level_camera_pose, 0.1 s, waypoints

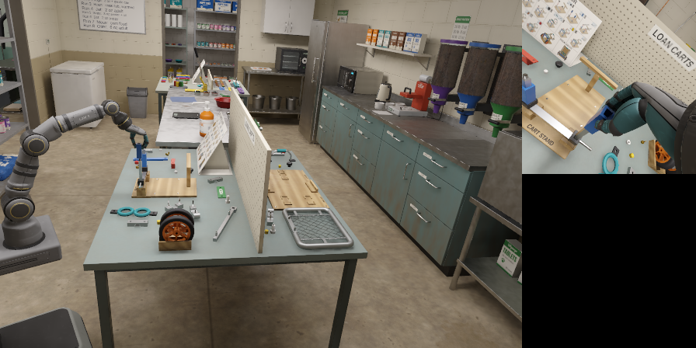R -508 576 1615, -5 98 17, 98 1 21, 17, tips 13 23 105, 17 53 105, 4 52 106. Base. Camera 831, 3 38 92, 100 -8 0
R373644654495598517598501521017t500500500i500500500m500500500 B500500500

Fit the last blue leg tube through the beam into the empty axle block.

R373646654495598517598501521003t501514497i500493498m500495498 B500501500
